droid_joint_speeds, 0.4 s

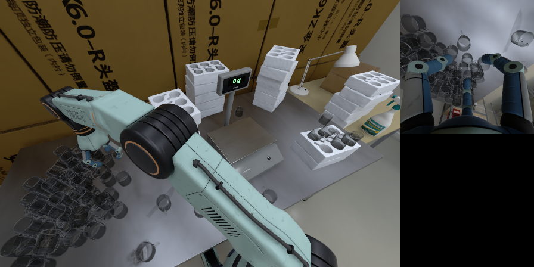R joints -38 44 53 -6 77 -146, 498 394 1012, 0 -1 -100, -100 -10 0, 62, tips 0 -39 146, 34 19 147, -34 19 146. Torso joints 257. Base. Head -22 47. Camera 48 182 1505, 63 -26 -73, -38 -93 0

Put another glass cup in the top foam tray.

[0.00, 0.01, -0.01, 0.00, 0.01, 0.00, 0.56, 0.000, 0.000, 0.000, 0.000, 0.000, 0.000, 0.000, 0.000, 0.000, 0.000, 0.026, 0.038, 0.000, 0.00, 0.00]
